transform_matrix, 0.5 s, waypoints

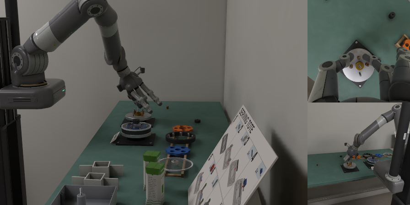R 498 257 86, 42 23 -88, 58 -81 7, 23, tips 0 -26 176, 30 112 168, 0 21 178, -30 111 167. Base. Camera 640 -1629 519, -5 97 -22, 100 5 0
matrix: 0.692 0.585 0.424 0.498 0.543 -0.808 0.228 0.257 0.476 0.073 -0.876 0.086; gripper: 0.023; thumb: 0.000 -0.026 0.176; index: 0.030 0.112 0.168; middle: 0.000 0.021 0.178; ring: -0.030 0.111 0.167
base: 0.000 0.000 0.000

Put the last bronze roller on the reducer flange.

matrix: 0.650 0.643 0.405 0.540 0.594 -0.763 0.257 0.352 0.474 0.073 -0.878 0.100; gripper: 0.025; thumb: 0.000 -0.024 0.176; index: 0.030 0.122 0.160; middle: 0.000 0.023 0.178; ring: -0.030 0.124 0.157
